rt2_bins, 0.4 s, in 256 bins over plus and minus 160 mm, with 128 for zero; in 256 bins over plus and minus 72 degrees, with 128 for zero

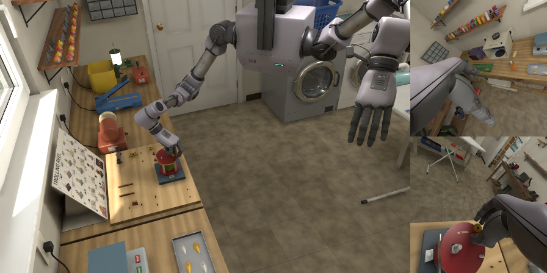R 392 -328 155, 1 0 -100, -14 99 0, 32, tips 14 23 125, 22 69 125, 5 70 125, -11 40 66, -27 37 60. L 593 425 636, 0 0 -100, -100 0 0, 96, tips 15 12 123, 26 -105 124, 5 -106 125, -16 -106 122, -40 -102 103. Base. Camera 1357 447 1127, -69 -42 -59, -48 88 -7

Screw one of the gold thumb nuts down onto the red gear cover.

0 128 127 128 127 128 129 177 129 133 127 128 128 128 128 127 128 128 128 128 128 128 128 128 128 128 128 128 128 0 128 128 128 128 128 128 128 128 128 128 128 128 128 128 128 128 128 128
